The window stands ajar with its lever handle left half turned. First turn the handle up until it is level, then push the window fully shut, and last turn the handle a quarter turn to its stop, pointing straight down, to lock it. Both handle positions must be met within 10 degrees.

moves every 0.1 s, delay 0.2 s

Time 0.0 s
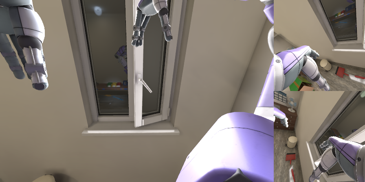C520 R507488324500600500429500571096t515488623i521606624m504606625r487607622e578489294 L453509291500600500571500429096t515512623i521394624m504394625r487393622e423484220

hold
Rt507504501i500503499m500501500
Rt537527501i501509496m500509499r500504499
Rt558557487i503525486m500522495r499513495
Rt550582467i505530479m500539482r497528485
Rt510587453i505528478m500535479r496531480
Rt485561464i503516485r496521484
Ri501505495
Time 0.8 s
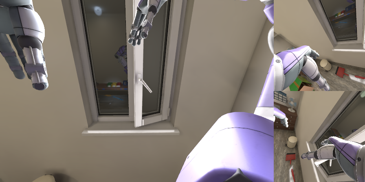C520 R507488324500600500429500571073t575540612i524627613m504630619r486621616e578489294 L453509291500600500571500429096t515512623i521394624m504394625r487393622e423484220

Rt490509495i500498501m501501499
Rt496502499i498480512m501488509r500496504
Rt501498502i497458512m501464516r502477513
Rt504496503i497449502m500448509r503454512
Rt505495503i498462493m500451497r503451503
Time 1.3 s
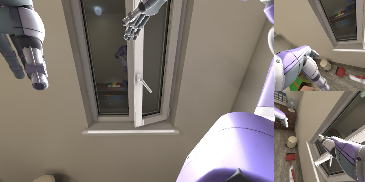C520 R507488324500600500429500571026t560601576i526635605m504648606r482641601e578489294 L453509291500600500571500429096t515512623i521394624m504394625r487393622e423484220

Rt504497501m500469493r502463494
Ri500494496m500487496
Rt500499500i500498499m500495499r501493497
Rr500497498
R501502503501501501500r500498498
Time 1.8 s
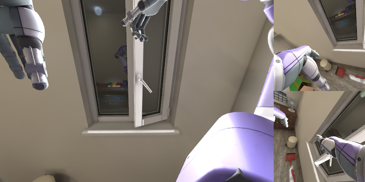C520 R507488324500600500429500571000t565596579i523581605m505586612r486582608e578489294 L453509291500600500571500429096t515512623i521394624m504394625r487393622e422484220

R502505507502502503500
R504509516504504507500
R506513527507506511500
R508516535508507513500
R508516541509508515500
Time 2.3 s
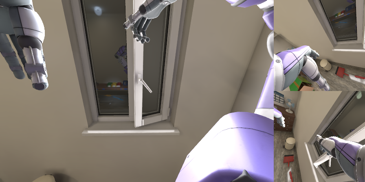C520 R508490327495600503432494573000t564595579i523580605m505584611r487578606e581493296 L453509291500600500571500429096t515512623i521394624m504394625r487393622e423484220

R508515543509508515500
R508515544509508515500
R508515544509508514500
R508515545509509514500
R508515544509509515500
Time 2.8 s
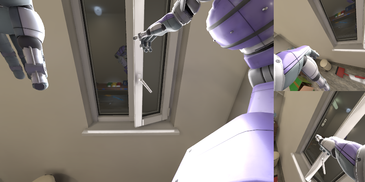C520 R511497349471593521448466578000t564595579i523580605m505584611r487578606e589514306 L453509291500600500571500429096t515512623i521394624m504394625r487393622e422484220

R508516543509509515500
R506517541509509514500
R506519540509510514500e469562519
R506521536509510514500
R506523534509510514500
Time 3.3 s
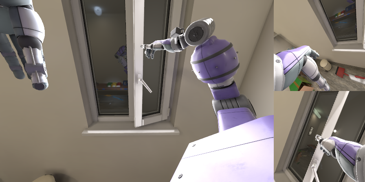C520 R514505372452578541473442577000t564595579i523580605m505584611r487578606e580547321 L453509291500600500571500429096t515512623i521394624m504394625r487393622e422484220

R504523531508509514500
R503525529508509514500
R502527526509509515500
R501529523509510515500
R500529519509509514500
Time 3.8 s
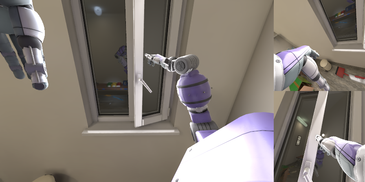C520 R517515390443556560502428569000t564595579i523580605m505584611r487578606e566575322 L453509291500600500571500429096t515512623i521394624m504394625r487393622e422484220

R499530516509508514500
R497531513509508515500
R496532510509507515500
R495531507510507515500
R494531506510507516500
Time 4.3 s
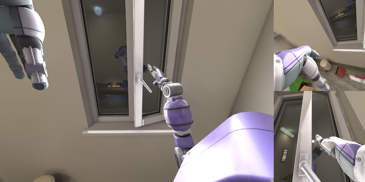C520 R517530401442528576533422554000t564595579i523580605m505584611r487578606e548599311 L453509291500600500571500429096t515512623i521394624m504394625r487393622e422484220

R492530504509506516500
R492527503509506516500
R492523503509506515500
R491520503508505513500
R491514503505503509500
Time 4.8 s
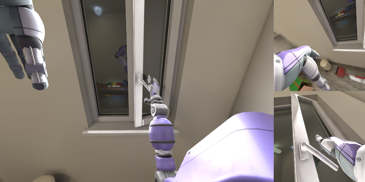C520 R514543404447501585557426537000t564595579i523580605m505584611r487578606e525611297 L453509291500600500571500430096t515512623i521394624m504394625r487393622e423484220

R493508503
R496503502
R499501501500500500500
Rt499501500
hold
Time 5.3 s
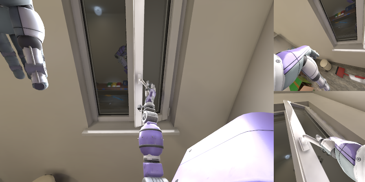C520 R510551405453485587570434526000t564595579i523580605m505584611r487578606e514611293 L453509291500600500571500429096t515512623i521394624m504394625r487393622e423484220

Rt500500501i500498499m500498499r500498499
R500500503i500487493m500486492r501486492
R500500506m500486492
R499500506i500488492m500487491r501487491
Ri500490491m500489490r500490490
Ri500491490m500490490r500491490
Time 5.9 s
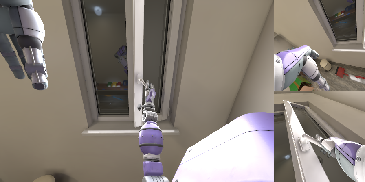C520 R510551406453484587570434526000t564596580i523570599m505573605r487567599e514610294 L453509291500600500571500429096t515512623i521394624m504394625r487393622e422484220

Ri499493490m500491489r500492489
R500500501i500494490m500493489r500494489
Ri500495492m500493489r500494489
Ri500501502m500493488r500494488
Rm500493488r500495490
